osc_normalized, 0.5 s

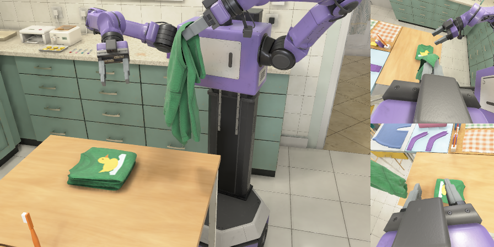R 541 -163 1110, 64 45 -62, 55 -83 -4, 60. L 498 65 1264, 22 -79 -57, -97 -26 0, 7. Base. Camera 1318 470 1504, -78 -40 -49, -45 90 -2

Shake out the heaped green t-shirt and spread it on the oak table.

[-0.079, -0.033, -0.103, 0.266, -0.243, 0.415, -0.22, 0.000, 0.000, 0.000, 0.000, 0.000, 0.000, 1.00, 0.000, 0.000, 0.000]
